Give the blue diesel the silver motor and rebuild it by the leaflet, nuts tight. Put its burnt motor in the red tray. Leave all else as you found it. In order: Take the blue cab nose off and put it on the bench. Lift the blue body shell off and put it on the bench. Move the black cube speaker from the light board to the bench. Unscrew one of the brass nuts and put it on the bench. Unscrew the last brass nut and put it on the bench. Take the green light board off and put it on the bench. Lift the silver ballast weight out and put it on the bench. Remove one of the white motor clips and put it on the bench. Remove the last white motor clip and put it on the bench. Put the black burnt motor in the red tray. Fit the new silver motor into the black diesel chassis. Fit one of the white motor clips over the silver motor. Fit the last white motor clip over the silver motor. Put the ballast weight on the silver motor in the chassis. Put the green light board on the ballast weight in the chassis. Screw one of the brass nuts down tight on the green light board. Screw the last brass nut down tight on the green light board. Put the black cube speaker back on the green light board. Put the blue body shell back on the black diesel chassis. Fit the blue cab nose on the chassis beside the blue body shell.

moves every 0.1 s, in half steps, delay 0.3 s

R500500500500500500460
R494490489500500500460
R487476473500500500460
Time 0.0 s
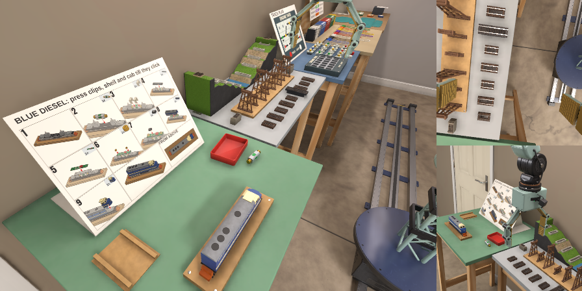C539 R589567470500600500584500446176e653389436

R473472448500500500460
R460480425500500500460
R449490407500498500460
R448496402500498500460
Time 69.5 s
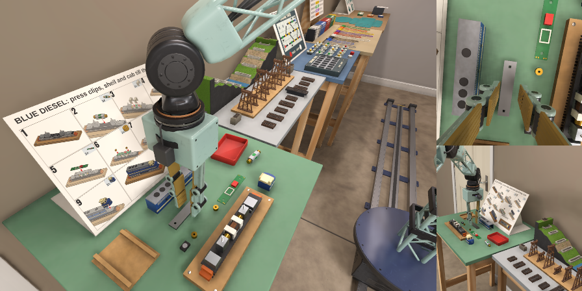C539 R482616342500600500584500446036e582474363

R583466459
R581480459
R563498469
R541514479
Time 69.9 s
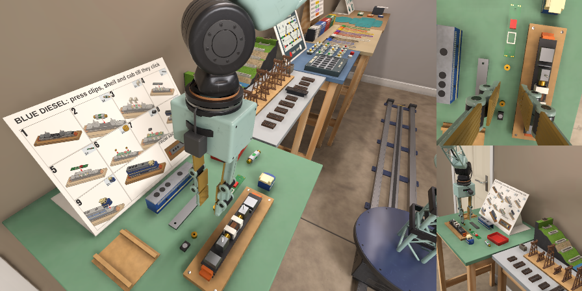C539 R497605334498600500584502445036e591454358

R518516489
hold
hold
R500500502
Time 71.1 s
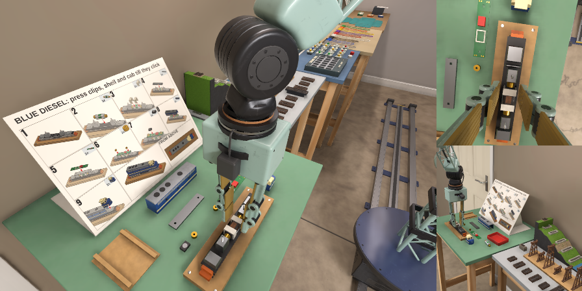C539 R509611328500600500584500446036e595449353

R502500500500500500481
hold
R500500500
hold
hold
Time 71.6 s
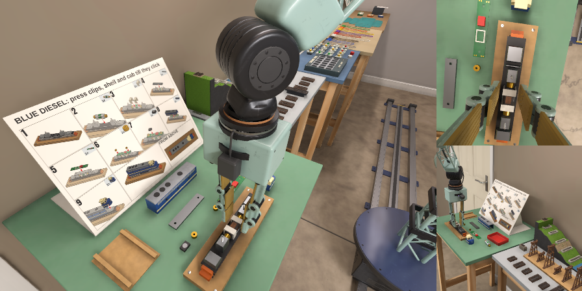C539 R510611328500600500584500446036e595449353

hold
R500500500500500500492
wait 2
R500478500
R498456502
R488436508
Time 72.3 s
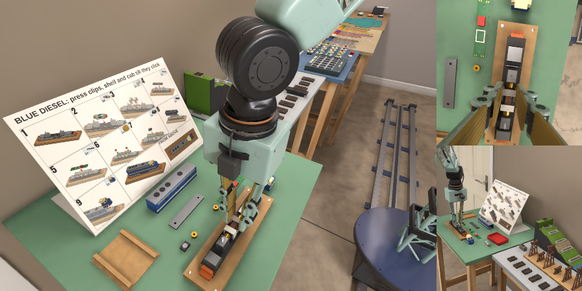C539 R509611328500600500584500446024e595449353

R472440517
R453480532
R439530539
R439570539
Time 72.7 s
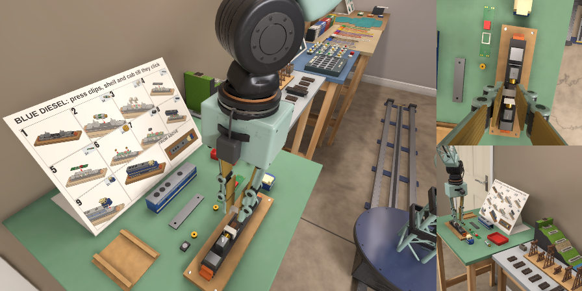C539 R508601329499600500584501446024e597444354

R451574533
R466564520
R482552511
R493528505
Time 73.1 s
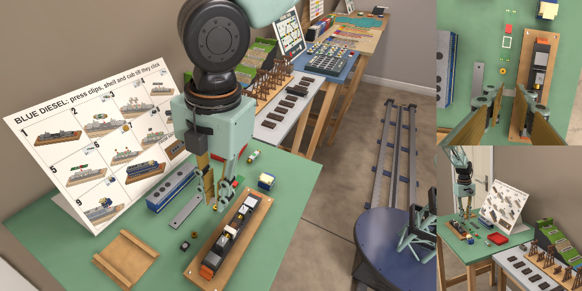C539 R496607337503600500584498446024e591454359

hold
hold
hold
R500510500
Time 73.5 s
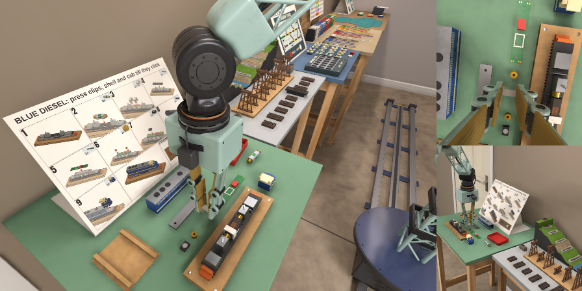C539 R493616339500600500584500446024e586463360

R500516500
R498516500
R498510500
R500504500
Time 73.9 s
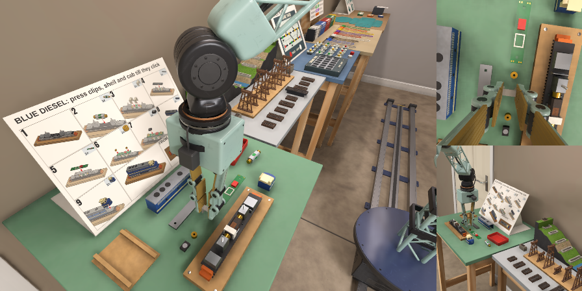C539 R493617339500600500584500446024e586463360

R500504500500500500513
hold
hold
hold
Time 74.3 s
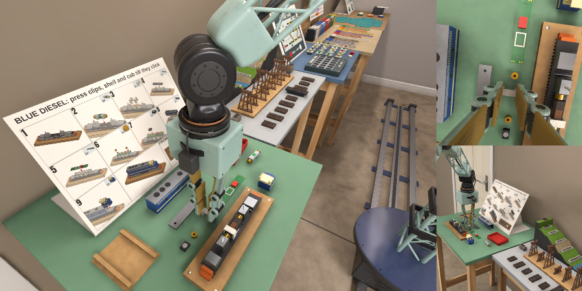C539 R493619339500600500584500446024e586465360

hold
hold
R502478498
R505454493
R519436473
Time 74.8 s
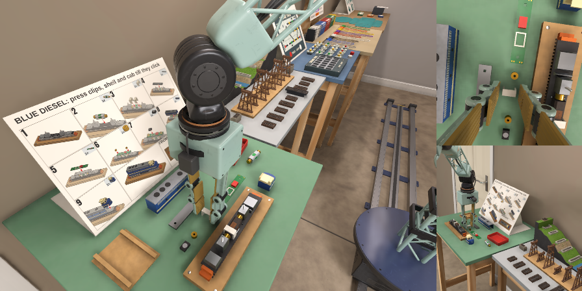C539 R492619339500600500584500446037e586465360

R535438454
R547448436
R550462432
R539492446
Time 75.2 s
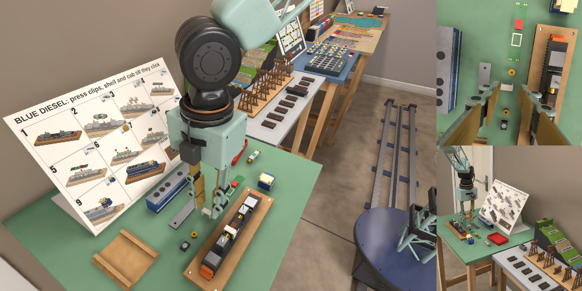C539 R493612338500600500584500446037e589459359

R525514464
R513516484
hold
hold
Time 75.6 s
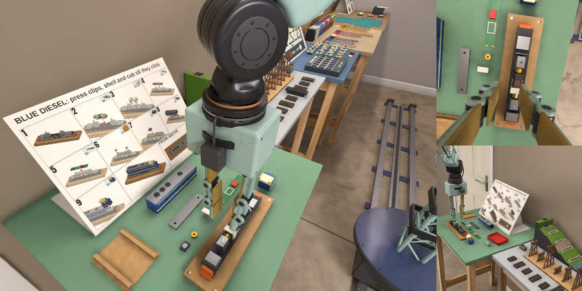C539 R503603324499600500584501446037e596449351

hold
R498520500
R498536500
R500534500
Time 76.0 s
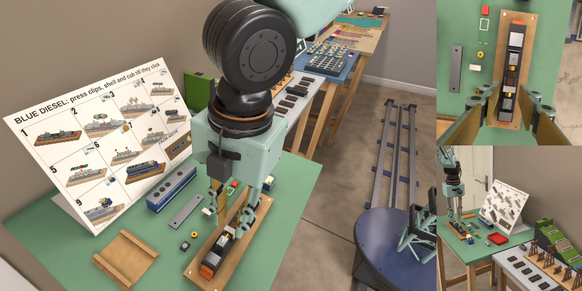C539 R506605321500600500584500446037e596449350

R502514500
hold
hold
hold
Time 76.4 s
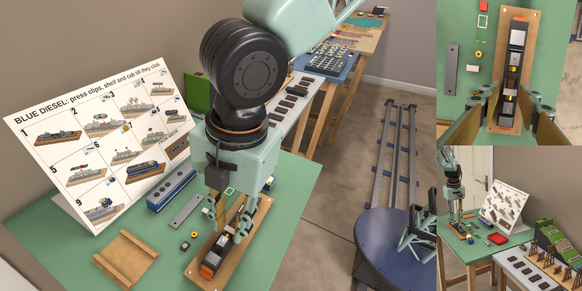C539 R505610321501600500584500446037e594453350

R500500498500500500481
hold
hold
hold
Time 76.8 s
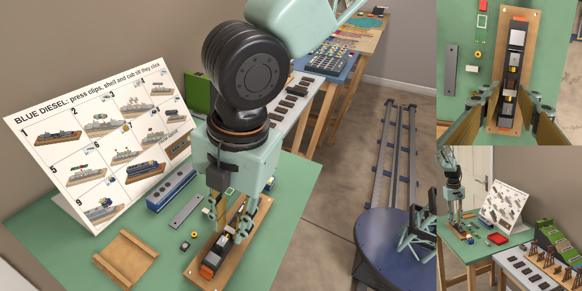C539 R505611322500600500584500446037e594453350

hold
R500500502500500500492
hold
hold
hold
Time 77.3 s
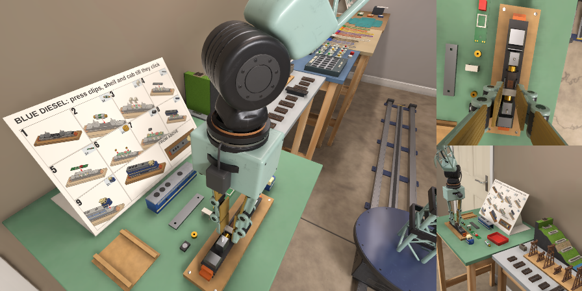C539 R505611321500600500584500446024e594453349

R500478500
R498454502
R486430509
R468432518
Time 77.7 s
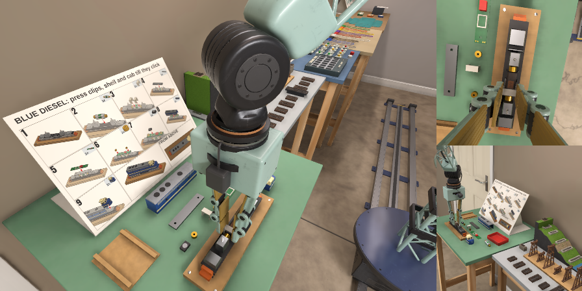C539 R505611322500600500584500446024e594453350

R449474533
R437530541
R439572539
R453580532
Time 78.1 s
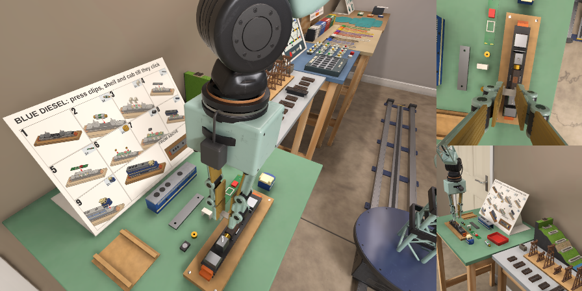C539 R503600323499600500584501446024e596447352

R470572521
R484558511
R495530503
hold
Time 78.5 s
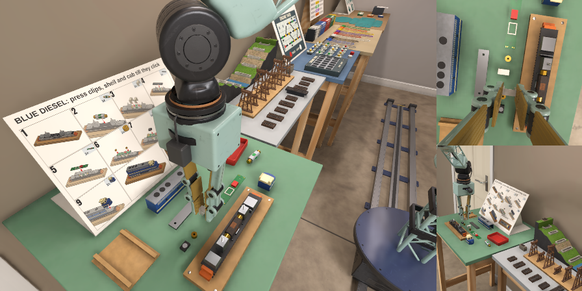C539 R490608331502600500584498446024e587464356

R500500500500500502500
hold
hold
R502508500
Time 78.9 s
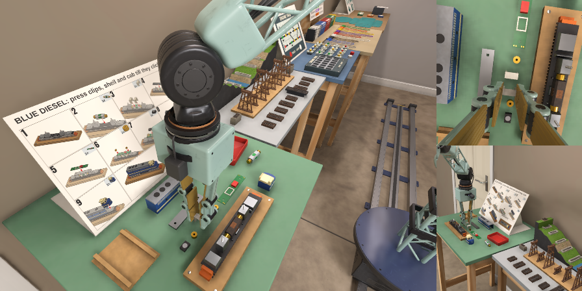C539 R488616332501600500584499446024e585468357

R500516500
R500516500
R500510500
R500504500
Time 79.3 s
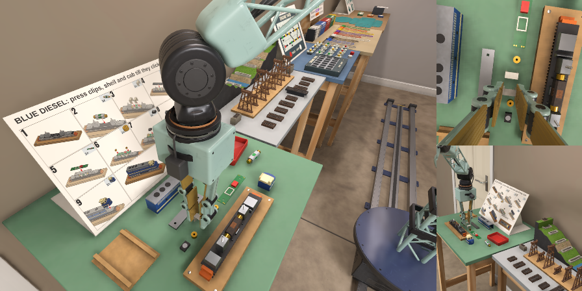C539 R488616332500600500584500446024e585469357

R500504500500500500513
hold
hold
hold
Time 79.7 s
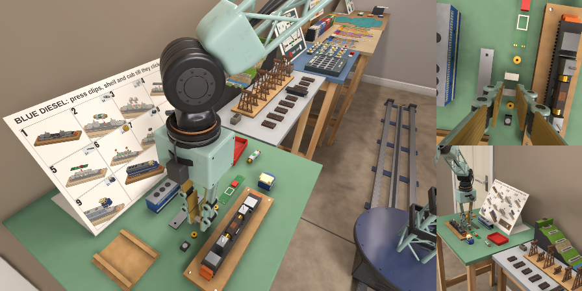C539 R488619332500600500584500446024e585470357

hold
hold
R500478498
R507454497
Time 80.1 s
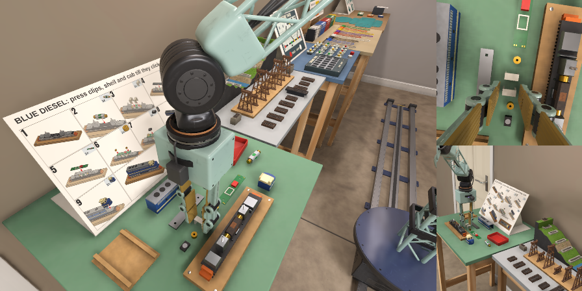C539 R488619332500600500584500446037e585470357

R527432489
R549432481500500500495
R569446471
R578466468
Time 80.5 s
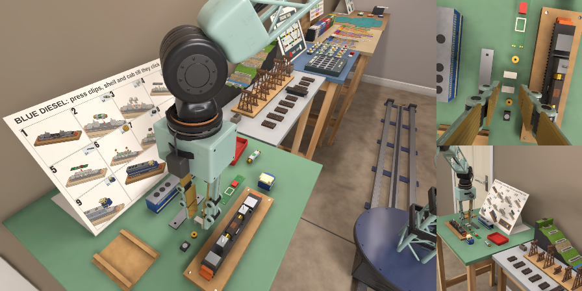C539 R489614332500600500584500446037e586467357

R562498473
R540518483
R518522493
hold
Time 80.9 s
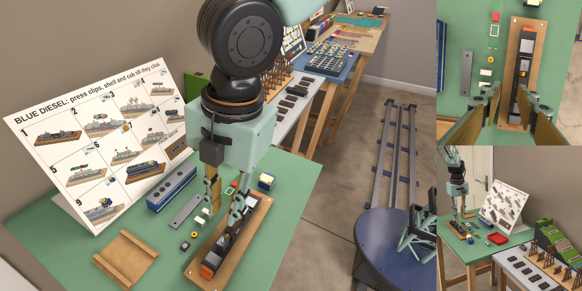C539 R504603326498600499584501446032e595449354

hold
hold
hold
hold
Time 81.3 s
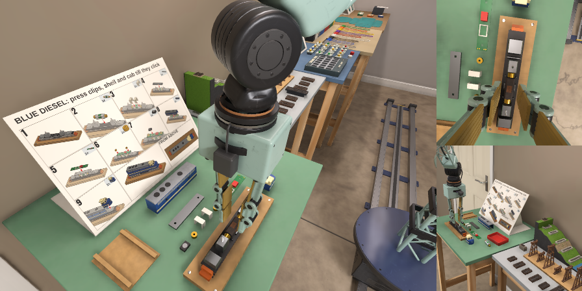C539 R508605325499600500584500446032e596447352

R500522500
R500538500
R500534500
R500512500
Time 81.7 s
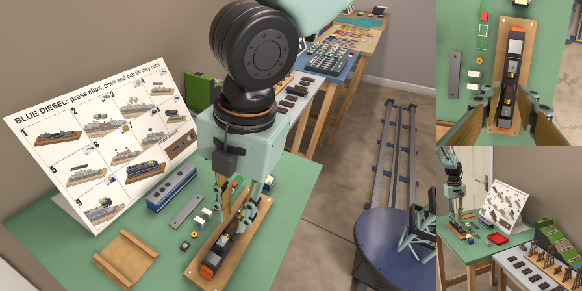C539 R507606325500600500584500446032e596448352

hold
R500502500500500500480
hold
R500500500
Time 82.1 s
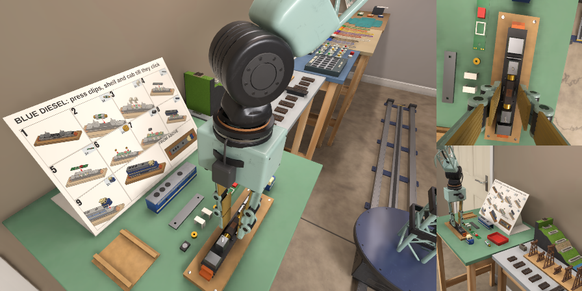C539 R508611325500600500584500446032e594451351

hold
hold
hold
hold
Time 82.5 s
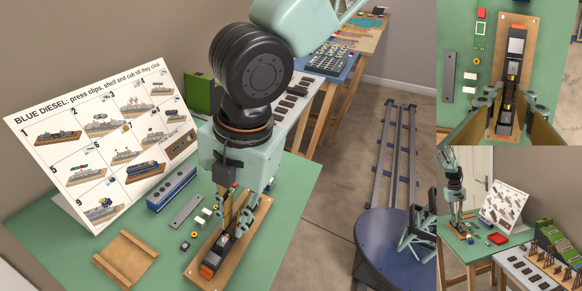C539 R507612325500600500584500446017e594451351

R500500500500500500493
R500500500500500500504
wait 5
R500474500
R500446502
R500416512
R499412528
R500436561500498498500
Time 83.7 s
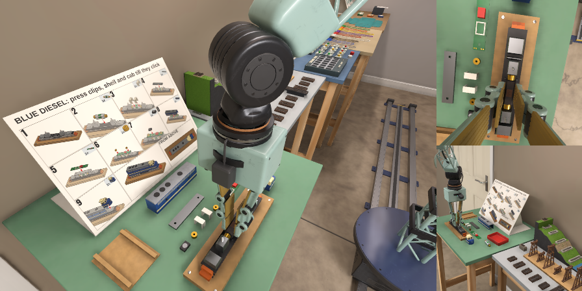C539 R508612325500600500584500446017e595450351

R500468594500494498500
R497498609498494498500
R499510612500496498500
R499518610502496498500
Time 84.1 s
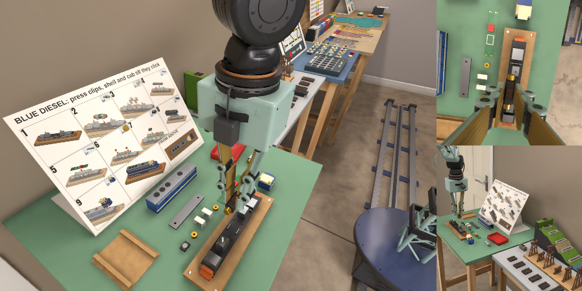C539 R508593331499600500584501446017e600439357

R501526608502494498500
R500530606502494500500
R500530604502496500500
R500532604502496500500
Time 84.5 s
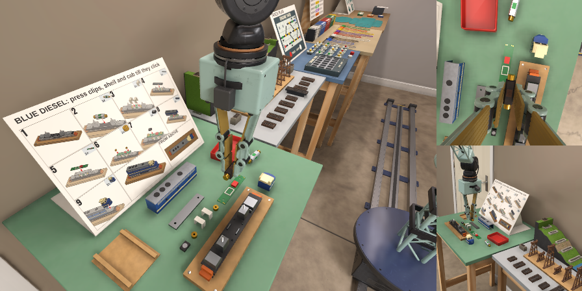C539 R507594352500600499586499449017e598437371

R498536604504494501500
R500538604504494501500
R501536598502496500500
R500530582502496502500
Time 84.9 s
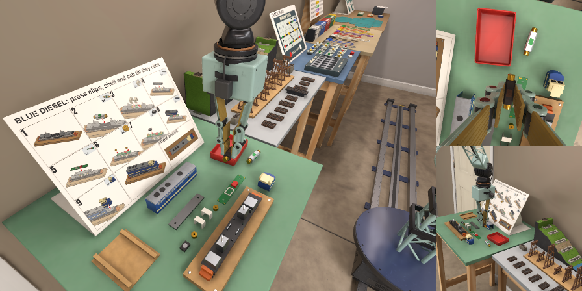C539 R507602377500600498588499453017e595439385

R499524559
R501512529
R500504508
hold
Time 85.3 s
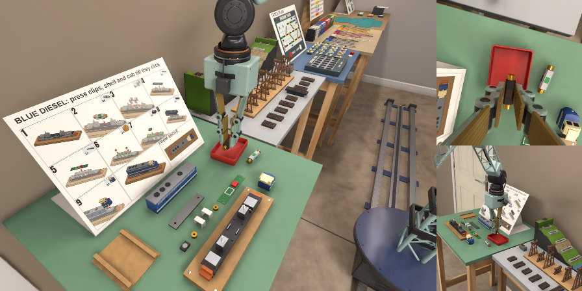C539 R507609398500600498590499457017e592443397

hold
R506504499500502498500
R513510498
R510520500500502500500
